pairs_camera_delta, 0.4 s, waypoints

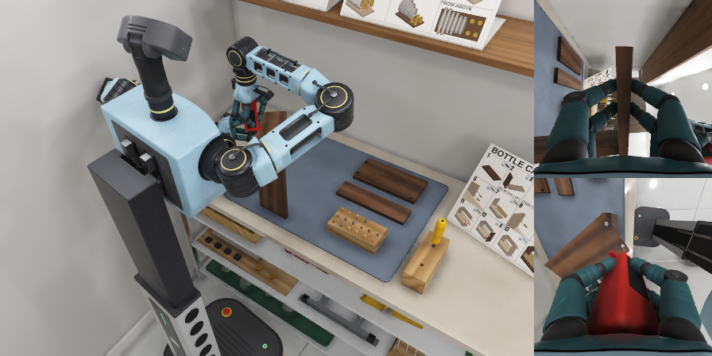R -48 -177 1380, 7 71 70, -60 59 -53, 16, tips 19 -16 129, 19 16 129, -19 18 130, -19 -18 130. L -37 -186 1624, 99 -11 -13, -17 -70 -69, 9, tips 19 12 130, 19 -12 130, -19 -12 130, -19 12 130. Base. Camera 1291, -8 -70 -71

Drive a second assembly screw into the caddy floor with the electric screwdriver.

R: position x=+0 y=+0 z=-1 grip=-16 thumb thumb_x=-2 thumb_y=+27 thumb_z=-14 index index_x=+5 index_y=-44 index_z=-39 middle middle_x=+5 middle_y=-45 middle_z=-36 ring ring_x=+5 ring_y=+45 ring_z=-36 | L: position x=+0 y=+0 z=-1 rotation rx=-0.1 ry=+0.3 rz=-0.1 grip=-9 thumb thumb_x=+0 thumb_y=-31 thumb_z=-21 index index_x=-1 index_y=+43 index_z=-34 middle middle_x=-1 middle_y=+43 middle_z=-36 ring ring_x=-1 ring_y=-45 ring_z=-41 | base forward=+0 left=+0 turn_left=+0.0
